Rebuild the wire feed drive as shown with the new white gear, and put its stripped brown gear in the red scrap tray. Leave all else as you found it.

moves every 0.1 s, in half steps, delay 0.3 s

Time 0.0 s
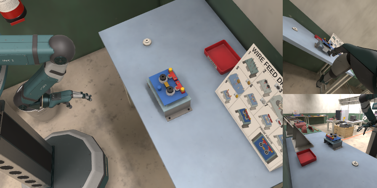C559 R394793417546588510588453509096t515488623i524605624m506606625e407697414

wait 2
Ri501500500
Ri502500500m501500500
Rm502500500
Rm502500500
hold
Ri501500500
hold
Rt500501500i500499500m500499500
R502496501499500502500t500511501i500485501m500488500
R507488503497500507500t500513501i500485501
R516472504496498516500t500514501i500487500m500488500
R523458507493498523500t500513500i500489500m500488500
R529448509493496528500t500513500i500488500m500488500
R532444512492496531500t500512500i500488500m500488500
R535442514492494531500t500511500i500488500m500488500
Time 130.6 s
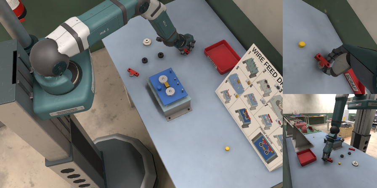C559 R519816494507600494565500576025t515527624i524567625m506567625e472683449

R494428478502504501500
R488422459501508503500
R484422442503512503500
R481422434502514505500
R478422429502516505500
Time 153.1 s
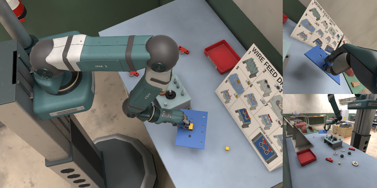C559 R507794378533594494593466484010t516532624i524557626m506557626e493673375

R503556488
R500536496
R500516500
hold
hold
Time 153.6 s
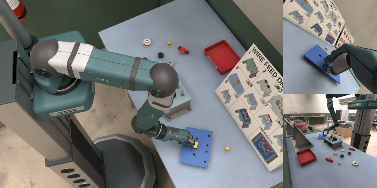C559 R510812370532594491592466478010t515532624i524557625m506557626e491688371

R500502500t501509497i499495498m500494497
Rt501500500i500500501m500499500
Rt500498500i500502500m500502500
Rt500496500i500504499m500504499
Rt500493500i500509499m500509499
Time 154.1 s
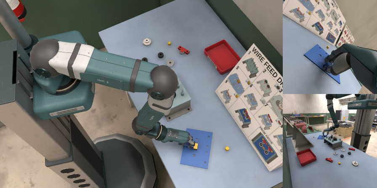C559 R510814370532594491592466478011t515531624i524558626m507558626e491690371

Rt500492500i500509499m500509499
Rt500492501i500505500m500505500
Rt500499500i500501500m500501500
Rt500503500m500499500
Rt500504500
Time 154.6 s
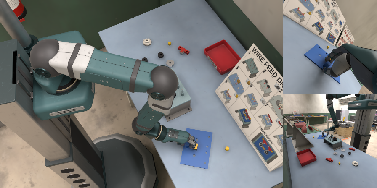C559 R510815370533594491592466478027t515525624i524567625m507567625e491690371

hold
hold
hold
R500480500
R500458500t500496500i500504500m500504500
R497438507500498504500
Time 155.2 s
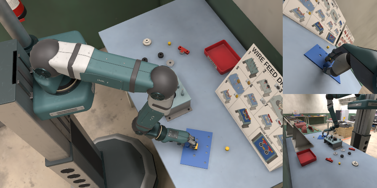C559 R510815370533594491592466478025t515527624i524567625m507566625e491690371

R493426519502496507500
R488418536504492512500
R482416551504488517500
R479418558503484520500
R477424564503482520500
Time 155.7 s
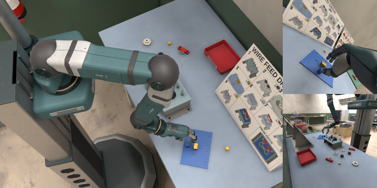C559 R508799373529596493594471480032t515523624i524571625m507570625e492673373

R473438575503478519500
R468454588502474518500
R463474599500470515500
R458490606501466513500
R456500612500464511500
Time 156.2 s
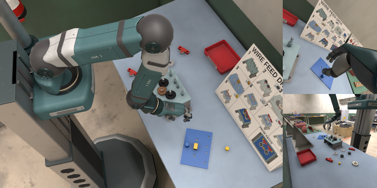C559 R501782391513599499599487497033t515523624i524571625m507570625e489648388

R458502612500464511500
R458508612498462510500
R458520606499464508500
R469548580500474506500
R480570552500484504500
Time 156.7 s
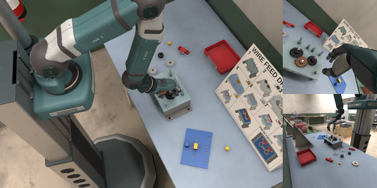C559 R491781417503600500596497527033t515523624i524571625m507570625e484644412

R490568526501492503500
R496550511
R499528504
R497510501500500500500
hold
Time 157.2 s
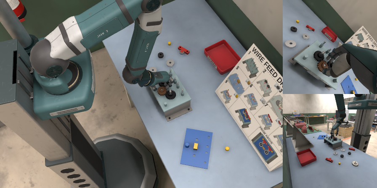C559 R486794429500600500592500540033t515523624i524571625m507570625e485657424

R500500500t500506500i500496500m500495500
hold
Rt500506500i500496500m500495500
Rt500505500i500496500m500495500
Rt500504500i500496500m500495500
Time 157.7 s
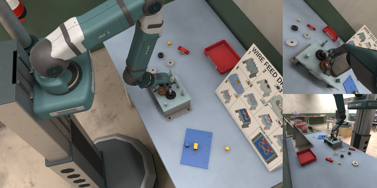C559 R486796429500600500592500540025t515527624i524568625m507567625e485659425

Rt500504500i500496500m500495500
Rt500499500i500496500m500500499
Ri500496500m500501499
Ri500495500
Rt500506499i499500500m500498500
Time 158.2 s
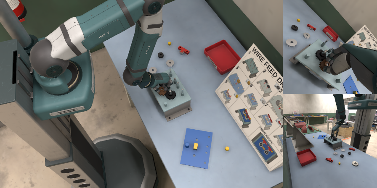C559 R486796429500600500592500540017t515530625i524563625m507563626e485659425

Rt501512497i499498499m499495499
Rt501510498i499499499
Rt501509498i499497499
Rt500510497i499496498m500495498
Rt500511497i499495498
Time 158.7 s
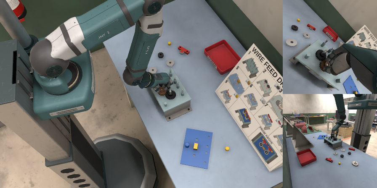C559 R486796429500600500592500540015t516532624i524561625m506562625e485659425

hold
hold
R500488500
R500476500
R500468500
R501470498
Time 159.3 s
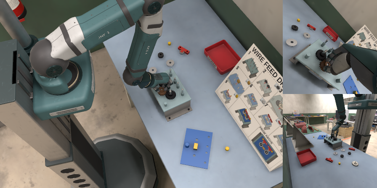C559 R486796429500600500592500540015t516532624i524561625m506562625e485659425

R500480500
hold
R500500500
hold
hold
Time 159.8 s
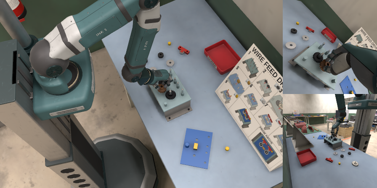C559 R486790429500600500592500540015t515532624i524561625m506562625e483652424

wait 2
R502486501
R507470505
R527456519500498500500
R550454537500496500500
R572468552500494500500t500511497m500494498
R585488561t500510497i500496499
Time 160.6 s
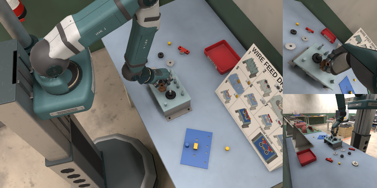C559 R487787429500600500592500540015t515532624i524561625m506562625e482649423

R592498566500496500500
R592500566500496500500t500512496m500493497
R592504566500496500500t500513496i499495499m500492497
R590510566500496500500t500514495i498494498m500491496
R589520563501496498500
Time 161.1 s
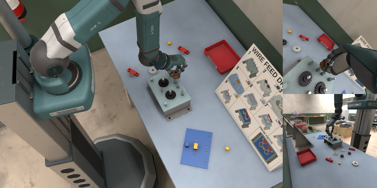C559 R505781442500600500590500544015t515532624i524561625m506563625e478640425

R587528562
R585536561501498498500t501515495
R585538561500498500500
R584540559501498498500
R584542559501498498500
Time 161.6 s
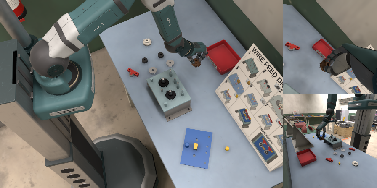C559 R530786460500600500588500547014t514532624i523560625m507562625e481652429

R584542561501498498500
R582544560501498498500
R569554549
R549562534
R524560516t502515496
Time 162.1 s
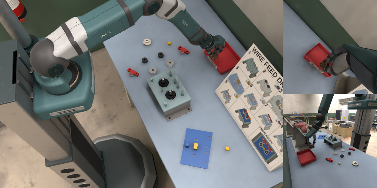C559 R552796475499600499587501549014t514532624i523560625m507562625e483675433

R509552506
R501540498
R499530497501500498500t501510497i500497499m499493497
R501518498
R500508500
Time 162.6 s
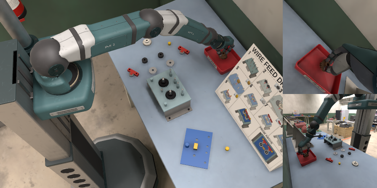C559 R561809481499600500587501549014t515532624i523560625m507562625e482696432

hold
hold
hold
Rt500508498i499498499m500495498
Rt500503500i500499500m500498500
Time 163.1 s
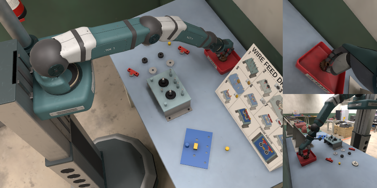C559 R561813481500600500587500549014t515532624i524561625m506562625e481701432

Rt500499500i500501500m500501500
Rt500497500i500503500m500503500
Rt500495500i500505500m500505500
Rt500494500i500507501m500506500
Rt500496500i500504501m500503500
Ri500502500
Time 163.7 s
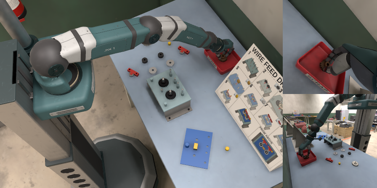C559 R561813481500600500587500549021t515529625i524564625m506565625e481701432

hold
hold
Ri500501500
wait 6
R499484502
R499468502
R500450500
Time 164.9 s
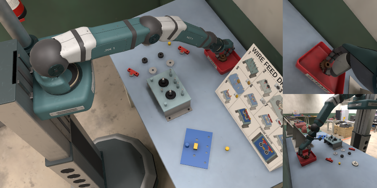C559 R561813481500600500587500549029t515525625i524569625m506569625e481701432

R496446499t500498500i500502500m500502500
R481440505500498500500
R458444514500494500500
R428462525500490500500
R403484535499486502500
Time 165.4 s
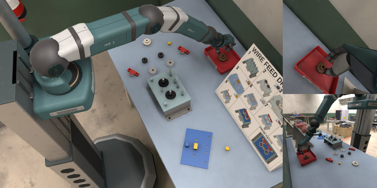C559 R560803481500600500587500549031t515524625i524570625m506569625e483690433

R391498537499484502500
R388500538499484502500
R388500538499482502500
R386500539499482502500
R386500539500482500500
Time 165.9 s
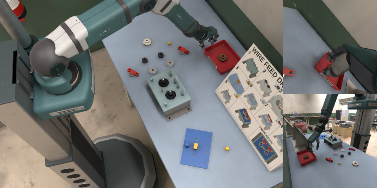C559 R537796489501600500581499559033t515523625i524571625m506570625e477669441

R388502540500480500500
R388502540499480502500
R387500542499480502500
R385498541499478502500
R386500539500478500500
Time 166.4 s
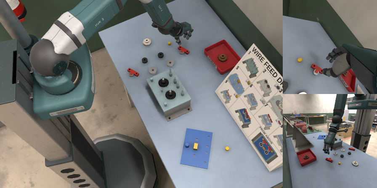C559 R512797498501600500571499571033t515523625i524571625m506570625e470663449

R386500539500478500500
R388502538500478500500
R394510536500478500500
R406522532500480500500
R437532523499488502500
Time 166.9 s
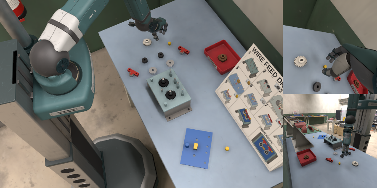C559 R484796508500600500556500583033t515523625i524571625m506570625e457660459

R470534512
R490522503
hold
hold
hold
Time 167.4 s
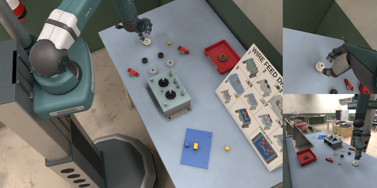C559 R468803513500600500546500589033t515523625i524571625m506570625e448664466

R500500500
hold
hold
R501506503
R502516505501498498500
R503528508
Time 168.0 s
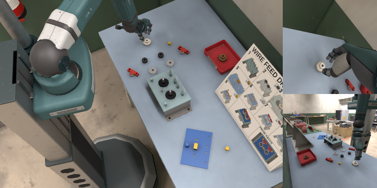C559 R467803514500600500546500589033t515523625i524571625m506570625e447665466

R503536510
R502542507
R501540503
R500526500
hold
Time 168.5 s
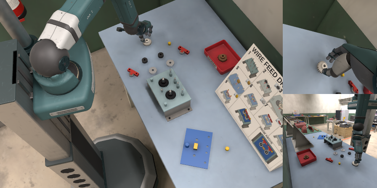C559 R468810515500600500545500589033t515523625i524571625m506570625e448673467

hold
R501500498t501506500i500495500m500495500
hold
Rt500506500i500495500m500495500
Rt500505500i500495500m500495500
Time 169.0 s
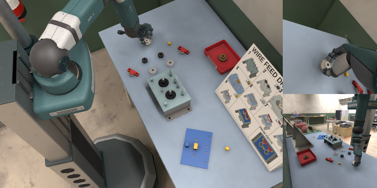C559 R468814515500600500545500589031t515524625i524570625m506569625e448676467

Rt500505500i500495500m500495500
Rt500505500i500495500m500495500
Rt500500499i500495500m500500499
Rt500504499i499499500m500498499
Rt501511497i499497499m500495498
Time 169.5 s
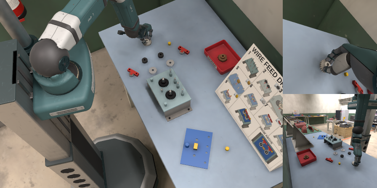C559 R468814515501600500545500589016t515531625i524562626m506563626e448676467

Rt501514496i499496498m500494498
hold
Ri499495498m500494498
hold
hold
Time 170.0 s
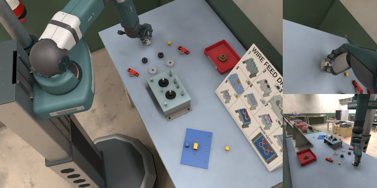C559 R468814515500600500545500589014t515533624i524561625m506562625e448676467

R500488500
R501472496
R504452480500504500500
R509438461500506500500
R516436433500510500500i499494498m500493497
R519444413500512500500t501513496i499493498m499492497
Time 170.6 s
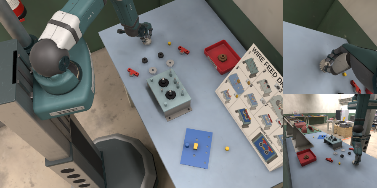C559 R468809514501600500546499589014t515533624i524561625m506563626e448671467

R521450403500516500500t501515496m499491497
R524452402500516500500i498493498
R524450400500518500500t501516495i498493498
R524450400498518499500
R524452400497520501500
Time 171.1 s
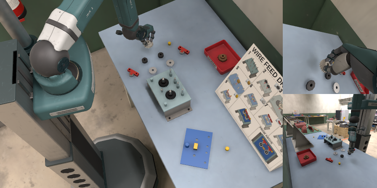C559 R472795496501600501554499584013t516533624i524561625m506562626e453657461

R525456398498522499500
R526464394500524500500
R527474392500526500500
R528486391500526500500
R527496388498528499500
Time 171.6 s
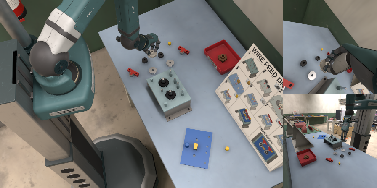C559 R478782468501600501570498572013t516533624i524561625m506562626e463642447

R527500388498530499500
R526504390500532500500
R524522402500530500500
R521542418498524499500
R513546449498516499500
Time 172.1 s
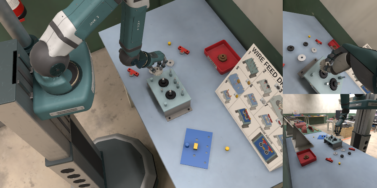C559 R483781441501600501586498551013t516533624i524561625m506562626e475642431

R507538477
R501522492t500512496i499494498m500492496
Rt499510497i499495498m500493497
hold
Rt500511497
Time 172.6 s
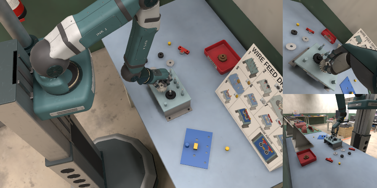C559 R486790430501600501591498541013t516533624i524561625m506562626e483653424

hold
hold
R500502500
R502504501
R502512501
R499516502
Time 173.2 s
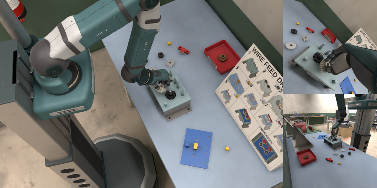C559 R486790429502600500591498541014t515532625i524560625m506562625e484653424

R500512500
R500508500t501512497
Rt501514496i499495499
Rt501515495i499494498m500493497
R500506500t501516495i499493498m500492497
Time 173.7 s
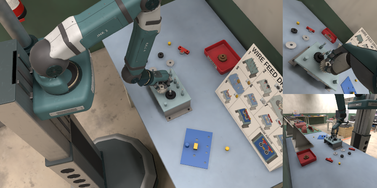C559 R486791430502600501591498541014t515532625i524560625m506561625e484655424

R500496500
R500488500
R500488500t501513496i498495499m500493497
Rt501511497i499496499m500494498
hold
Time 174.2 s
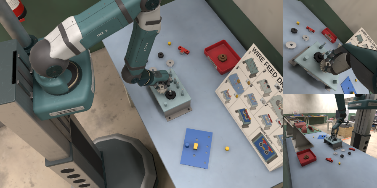C559 R486791430501600500591498541013t515533624i524560625m506562625e484654424

Ri499495498
Rm500493497
hold
hold
R500502500
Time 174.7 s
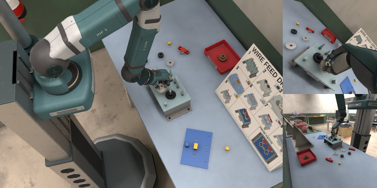C559 R486790430502600500591498541014t515533624i524560625m506562626e484653424

R500506500
R498512499
R498516499
R500512500
hold
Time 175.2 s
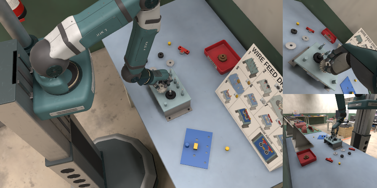C559 R486790430502600500591498541014t515532625i524560625m506562625e484653424

hold
hold
hold
hold
R502500501
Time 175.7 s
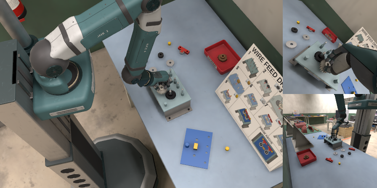C559 R486792429501600500591499541014t515532625i524560625m506562625e484656425

hold
hold
R502506501t501514496i499494499m500493497
R502514501t501516495i499494498m500492497
R502518501i498493498
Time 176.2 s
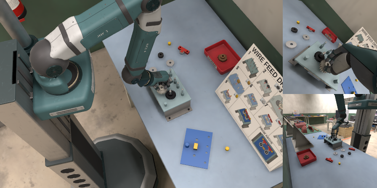C559 R486792429501600500591499541014t515532625i524560625m506562625e484656425

R502518501
hold
hold
hold
Rt501509498i500497499m500496499
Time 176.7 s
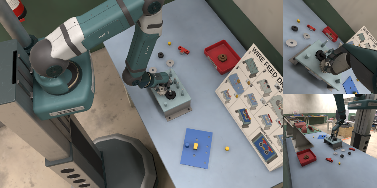C559 R486796429501600500591499541014t515532625i523560625m506561625e485659425

Rt500501500i500499500m500499500
Rt500498500i500502500m500502500
R500502500t500496500i500505500m500504500
Rt500492499i500510500m500510500
Rt500492499i500509500m500508500
Rt500495499
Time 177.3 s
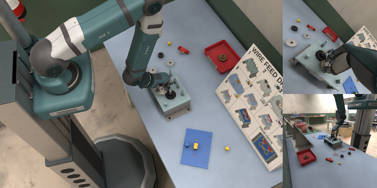C559 R486796430502600500591498541018t515529625i524561625m506562625e485659425

Rt500499500
hold
hold
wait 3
R498500499
hold
